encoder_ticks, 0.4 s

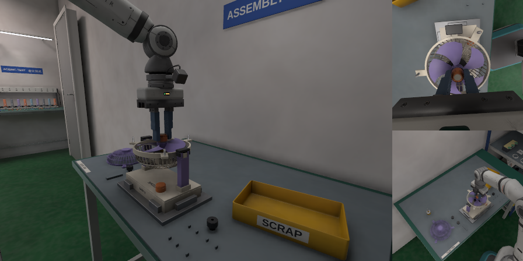R joints 32 15 105 0 60 73, 467 -255 165, 0 0 -100, -97 25 0, 25. Torso joints 372. Base. Camera 98 -593 275, 83 53 -19, 54 -84 1
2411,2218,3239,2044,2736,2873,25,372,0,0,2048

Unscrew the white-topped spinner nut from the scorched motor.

2410,2219,3238,2045,2740,2239,16,372,0,0,2048
